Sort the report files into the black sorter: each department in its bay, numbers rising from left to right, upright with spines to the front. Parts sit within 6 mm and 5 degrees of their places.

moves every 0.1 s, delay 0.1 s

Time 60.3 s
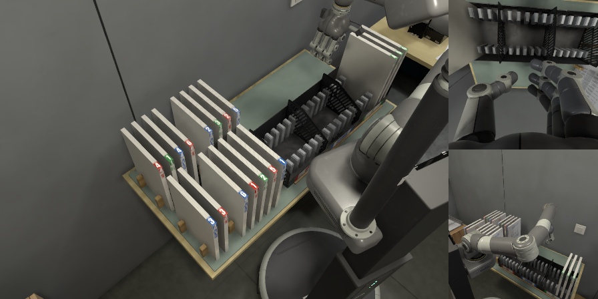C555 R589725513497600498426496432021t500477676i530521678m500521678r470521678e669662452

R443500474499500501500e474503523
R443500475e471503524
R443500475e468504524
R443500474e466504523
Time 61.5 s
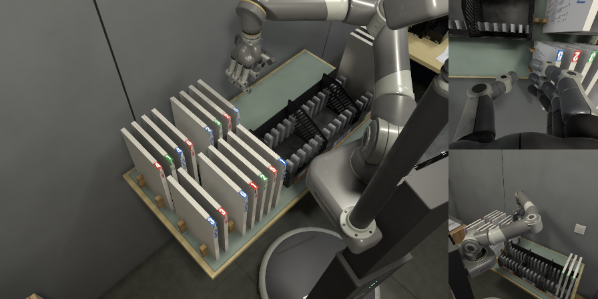C555 R513726478496600496426495433021t500477676i530521678m500521678r470522678e617664479

R443500475e445503501
R445502475e447505498
R447506476e449506495
R455510480e457507494
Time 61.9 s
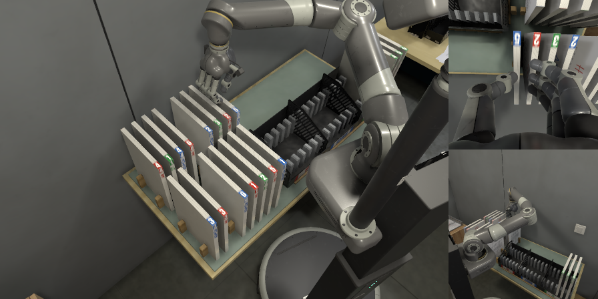C555 R489726467497600496426495433021t500477676i530521678m500521678r470522678e592665479

R467511486e469509495
R479510491
R489507496
R495503499
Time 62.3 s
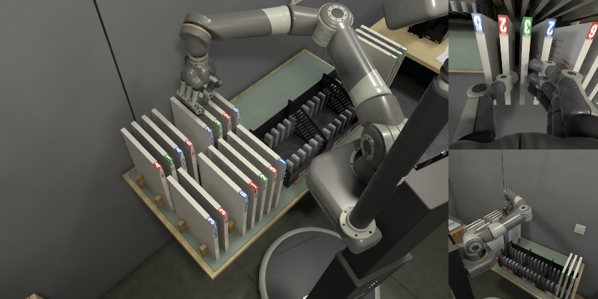C555 R475731461496600496426495433021t500477676i530521678m500521678r470522678e576668476

hold
R500500500
hold
hold
hold
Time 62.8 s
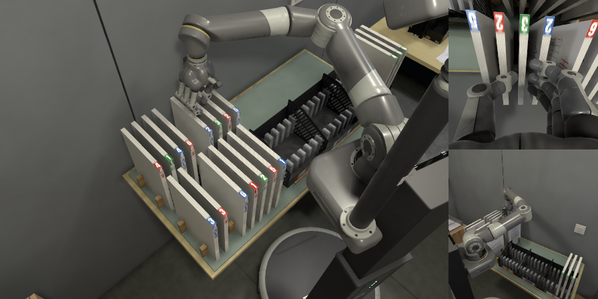C555 R474731461496600496426494433021t500477676i530521678m500521678r470522678e575669476

hold
hold
R501500501
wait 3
R500505499
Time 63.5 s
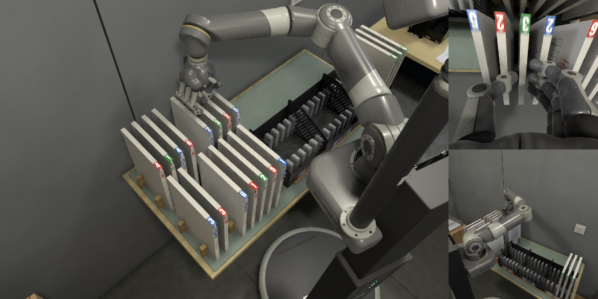C555 R475731461496600496426494433021t500477676i530521678m500521678r470522678e576669476

R500511499
R500513500499501500500
R500512500
R501509500
